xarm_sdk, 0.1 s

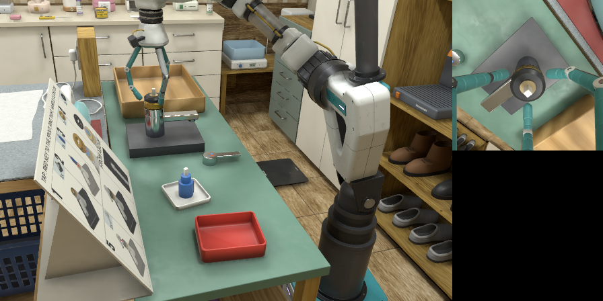R 575 -191 147, 0 0 -100, 42 -91 0, 64, tips 0 -39 199, 33 19 199, -33 19 199. Base. Camera 597 908 585, -18 -86 -48, -98 18 5
arm.set_servo_cartesian([574.8, -190.9, 146.8, 179.9, 0.0, 24.7])
arm.set_gripper_position(309)
arm.move_thumb(0.0, -38.5, 199.1)
arm.move_index(33.0, 19.1, 199.2)
arm.move_middle(-32.6, 19.2, 199.1)
base.move(0.0, 0.0, 0.0)

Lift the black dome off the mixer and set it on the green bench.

arm.set_servo_cartesian([574.8, -190.7, 147.6, 179.9, -0.1, 24.7])
arm.set_gripper_position(296)
arm.move_thumb(0.0, -36.1, 199.1)
arm.move_index(30.6, 17.6, 199.2)
arm.move_middle(-30.7, 17.8, 199.1)
base.move(-0.1, 0.0, 0.0)
